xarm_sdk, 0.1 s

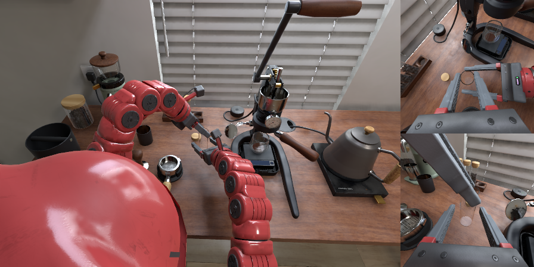R 520 457 73, 31 85 -42, 94 -34 -1, 60. L 519 454 133, 56 -10 -82, -18 -98 0, 32. Camera 139 63 637, 49 53 -69, 73 -68 0
right.set_servo_cartesian([520.0, 456.8, 72.6, -178.7, -65.0, 68.7])
right.set_gripper_position(633)
left.set_servo_cartesian([519.2, 453.7, 133.2, -179.8, -35.0, -10.5])
left.set_gripper_position(339)

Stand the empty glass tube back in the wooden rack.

right.set_servo_cartesian([519.1, 454.3, 73.8, -178.7, -65.0, 68.7])
left.set_servo_cartesian([521.2, 457.3, 134.3, -179.8, -35.0, -10.4])
left.set_gripper_position(0)
